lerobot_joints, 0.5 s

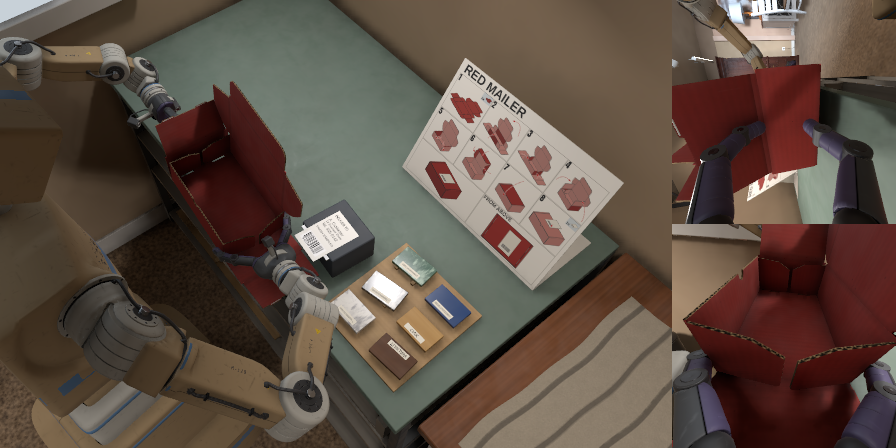R joints 39 51 -62 98 -25 27 130, 392 -105 790, 17 96 -23, 98 -17 1, 126, tips 0 -81 141, 0 88 136. L joints 74 40 -95 66 -23 70 45, 433 131 853, -19 -97 -14, 2 14 -99, 44, tips 0 31 146, 0 -29 146. Torso joints 386. Base. Camera -7 -754 1985, 39 37 -84, 69 -73 0
{"right_j1.pos": 39.4, "right_j2.pos": 51.3, "right_j3.pos": -62.5, "right_j4.pos": 98.1, "right_j5.pos": -25.2, "right_j6.pos": 27.1, "right_j7.pos": 130.4, "right_grip.pos": 100, "right_thumb_x.pos": 0.0, "right_thumb_y.pos": -80.7, "right_thumb_z.pos": 140.9, "right_index_x.pos": 0.0, "right_index_y.pos": 87.6, "right_index_z.pos": 135.5, "left_j1.pos": 73.9, "left_j2.pos": 40.1, "left_j3.pos": -95.1, "left_j4.pos": 66.0, "left_j5.pos": -23.2, "left_j6.pos": 69.9, "left_j7.pos": 44.7, "left_grip.pos": 35, "left_thumb_x.pos": 0.0, "left_thumb_y.pos": 30.7, "left_thumb_z.pos": 146.2, "left_index_x.pos": 0.0, "left_index_y.pos": -29.4, "left_index_z.pos": 145.9, "t1.pos": 386.4, "forward.pos": 0.0, "left.pos": 0.0, "turn_left.pos": 0.0}

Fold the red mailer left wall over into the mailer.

{"right_j1.pos": 40.0, "right_j2.pos": 50.7, "right_j3.pos": -62.9, "right_j4.pos": 97.5, "right_j5.pos": -26.0, "right_j6.pos": 27.4, "right_j7.pos": 130.6, "right_grip.pos": 100, "right_thumb_x.pos": 0.0, "right_thumb_y.pos": -81.8, "right_thumb_z.pos": 140.7, "right_index_x.pos": 0.0, "right_index_y.pos": 83.4, "right_index_z.pos": 139.6, "left_j1.pos": 84.3, "left_j2.pos": 40.2, "left_j3.pos": -109.0, "left_j4.pos": 59.3, "left_j5.pos": -26.1, "left_j6.pos": 75.6, "left_j7.pos": 40.6, "left_grip.pos": 38, "left_thumb_x.pos": 0.0, "left_thumb_y.pos": 31.4, "left_thumb_z.pos": 146.1, "left_index_x.pos": 0.0, "left_index_y.pos": -34.6, "left_index_z.pos": 147.8, "t1.pos": 386.4, "forward.pos": 0.0, "left.pos": 0.0, "turn_left.pos": 0.0}
